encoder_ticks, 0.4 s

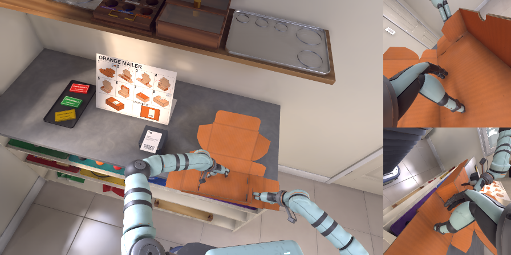R joints 40 62 -50 113 91 -58 -30, 430 -179 907, 31 -7 -95, 1 100 -7, 45, tips 12 10 105, 18 68 105, 4 68 105. L joints 70 41 -84 85 99 -38 -10, 497 42 874, 2 -1 -100, -32 95 -2, 76, tips 13 5 104, 18 -84 105, 4 -83 105. Torso joints 304. Base. Camera 33 168 1967, 54 5 -84, 22 -97 9
2499,2756,1481,3337,3084,1383,1706,45,12,10,105,18,68,105,4,68,105,2846,2517,1097,3014,3176,1616,1937,76,13,5,104,18,-84,105,4,-83,105,304,0,0,2048

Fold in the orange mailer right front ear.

2595,2640,1405,3304,3086,1292,1874,45,12,10,105,18,68,105,4,68,105,2847,2509,1090,3005,3180,1605,1939,75,13,5,104,18,-84,105,4,-82,107,303,0,0,2048
